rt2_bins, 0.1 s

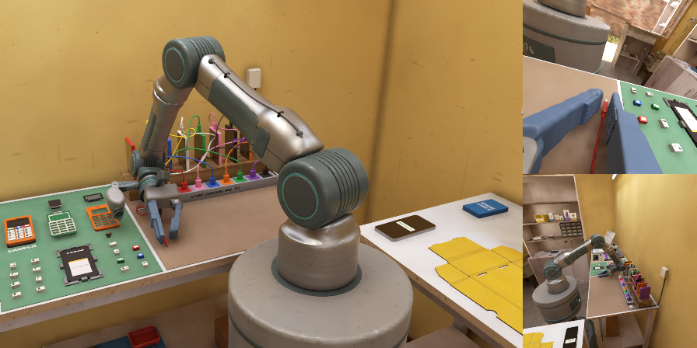R 282 309 24, -90 -22 -37, -25 97 3, 13. Base. Camera -764 212 622, 91 -11 -39, -11 -99 3

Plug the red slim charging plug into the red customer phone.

0 128 128 127 128 128 128 218 128 128 128
